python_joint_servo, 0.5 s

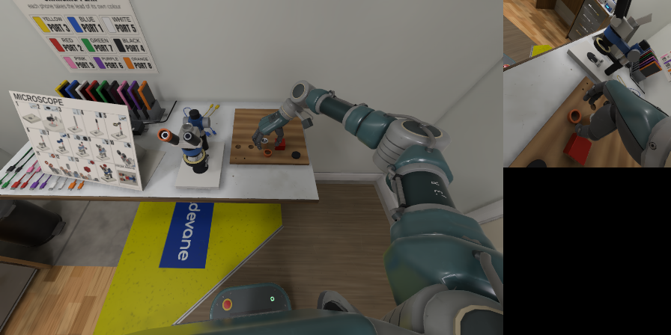R joints 74 35 -86 60 119 -68 -79, 612 -124 73, 0 1 -100, -5 100 1, 52, tips 15 13 124, 24 80 126, 6 80 125, -10 40 66, -21 39 60. Torso joints 668. Base. Head -6 55. Camera 124 -9 620, 57 -6 -82, -10 -99 0
arm.servo_j([1.296, 0.611, -1.504, 1.046, 2.071, -1.184, -1.375])
arm.gripper.move(0.052)
arm.move_thumb(0.015, 0.013, 0.124)
arm.move_index(0.024, 0.080, 0.126)
arm.move_middle(0.006, 0.080, 0.125)
arm.move_ring(-0.010, 0.040, 0.066)
arm.move_little(-0.021, 0.039, 0.060)
torso.move(0.668)
base.move(0.000, 0.000, 0.000)
head.move(-0.103, 0.953)

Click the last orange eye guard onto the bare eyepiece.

arm.servo_j([1.256, 0.589, -1.495, 1.002, 2.063, -1.168, -1.413])
arm.gripper.move(0.039)
arm.move_thumb(0.015, 0.020, 0.124)
arm.move_index(0.024, 0.072, 0.126)
arm.move_middle(0.006, 0.073, 0.125)
